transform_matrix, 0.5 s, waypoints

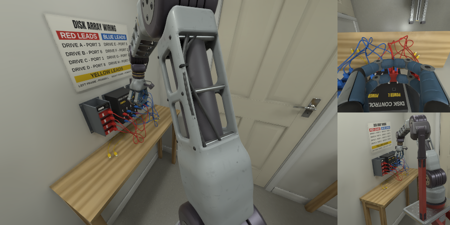R 845 -134 1110, 8 7 -99, -42 91 3, 0, tips 18 -7 131, 18 6 131, -18 13 130, -18 -15 131. Base. Camera 277 132 1414, 65 -56 -51, -65 -76 0
matrix: -0.906 -0.415 0.080 0.845 -0.411 0.909 0.069 -0.134 -0.101 0.030 -0.994 1.110; gripper: 0.000; thumb: 0.018 -0.007 0.131; index: 0.018 0.006 0.131; middle: -0.018 0.013 0.130; ring: -0.018 -0.015 0.131
base: 0.000 0.000 0.000

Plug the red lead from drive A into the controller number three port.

matrix: -0.907 -0.412 0.084 0.922 -0.407 0.911 0.065 -0.160 -0.103 0.025 -0.994 1.035; thumb: 0.018 0.011 0.116; index: 0.018 -0.021 0.109; middle: -0.018 -0.014 0.111; ring: -0.018 0.013 0.111
